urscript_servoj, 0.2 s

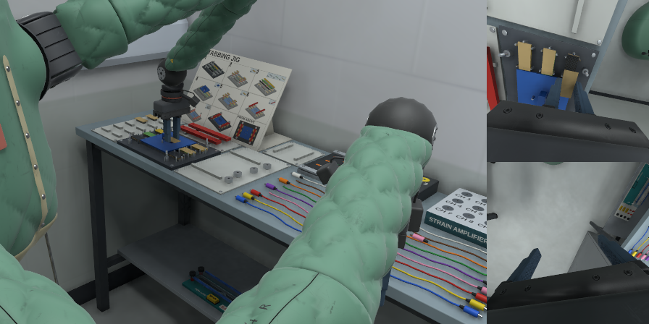R joints 82 30 -79 107 -95 98 -104, 721 -7 1072, 0 0 -100, 0 100 0, 110. L joints 120 39 110 115 -97 -46 0, 148 846 899, 0 0 -100, -54 -84 0, 24. Torso joints 723. Base. Camera 636 -672 1500, -15 91 -39, 98 19 5
servoj([1.4382, 0.5220, -1.3826, 1.8613, -1.6525, 1.7156, -1.8194]) # right
rq_move(0) # right
servoj([2.0880, 0.6892, 1.9223, 2.0010, -1.6993, -0.7995, 0.0062]) # left
rq_move(199) # left
set_torso([0.723])
set_base([0.000, 0.000, 0.0000])

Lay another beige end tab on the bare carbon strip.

servoj([1.4392, 0.5207, -1.3823, 1.8617, -1.6521, 1.7165, -1.8178]) # right
servoj([2.0738, 0.6863, 1.9699, 2.0063, -1.6718, -0.7726, 0.0026]) # left
rq_move(213) # left
set_base([0.000, 0.000, -0.0002])
